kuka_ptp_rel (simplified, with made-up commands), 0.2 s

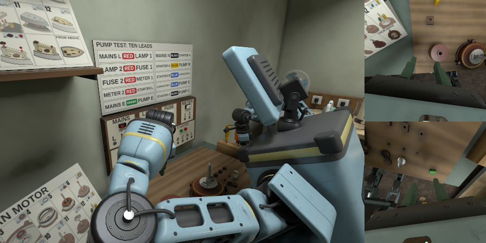R joints 148 57 -118 129 -72 87 35, 360 -269 141, -16 -9 -98, 52 -86 -1, 42. L joints 149 68 -96 125 -77 91 42, 425 296 259, 25 -7 -97, -26 -97 0, 45. Torso joints 397. Base. Camera -31 664 651, 63 -70 -33, -74 -67 1

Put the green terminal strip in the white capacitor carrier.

R: PTP_REL {A1 -3.31, A2 3.32, A3 -3.32, A4 -2.81, A5 -0.11, A6 1.02, A7 5.49}
L: PTP_REL {A1 -0.06, A2 0.04, A3 -0.04, A4 -0.08, A5 -0.04, A6 -0.04, A7 -0.12}
